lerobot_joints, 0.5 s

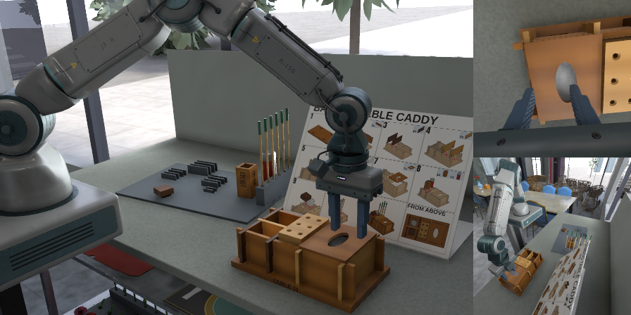R joints 43 54 -21 80 23 50 -70, 405 -504 921, 1 0 -100, 1 100 0, 44. Torso joints 598. Base. Camera -325 -913 1345, 69 65 -32, 66 -75 -7
{"j1.pos": 42.9, "j2.pos": 54.3, "j3.pos": -21.1, "j4.pos": 79.5, "j5.pos": 22.8, "j6.pos": 50.1, "j7.pos": -69.9, "grip.pos": 40, "t1.pos": 598.2, "forward.pos": 0.0, "left.pos": 0.0, "turn_left.pos": 0.0}

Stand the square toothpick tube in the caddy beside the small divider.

{"j1.pos": 28.2, "j2.pos": 43.4, "j3.pos": -27.2, "j4.pos": 96.7, "j5.pos": 26.5, "j6.pos": 46.3, "j7.pos": -50.0, "grip.pos": 40, "t1.pos": 597.9, "forward.pos": 0.1, "left.pos": 0.0, "turn_left.pos": 0.0}
